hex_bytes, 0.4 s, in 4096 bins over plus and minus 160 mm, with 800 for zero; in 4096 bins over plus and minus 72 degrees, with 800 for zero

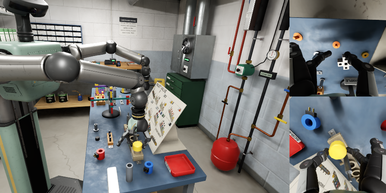R -12 490 661, 1 100 0, -98 1 20, 41, tips 0 -30 145, 23 87 140, 0 29 146, -23 87 141. L 18 488 1268, -1 100 -1, 21 0 -98, 33, tips 0 27 145, 23 -100 131, 0 -24 146, -23 -100 131. Base. Camera 564, 2 35 94, 100 -5 0

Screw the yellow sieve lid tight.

8008008007FC806849CA18007E680D8007CA81F80082980E8007BA81A800800800800800800BC5800800800800800800800800800800800800800800800
